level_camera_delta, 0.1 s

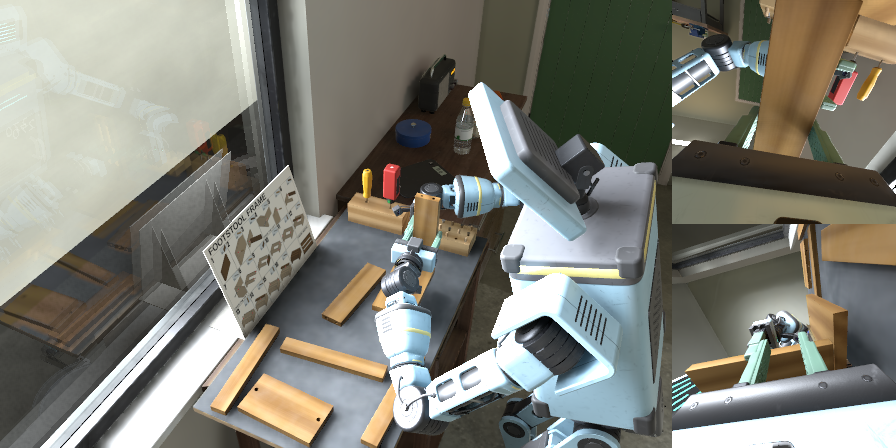R 166 1081 1283, -41 0 -91, 0 100 0, 40. L 204 1026 1237, 41 0 91, -91 1 41, 64. Base. Camera 2078, -2 62 78, 100 4 0

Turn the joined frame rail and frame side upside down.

R500500500 L500457500500500501490 B500500500
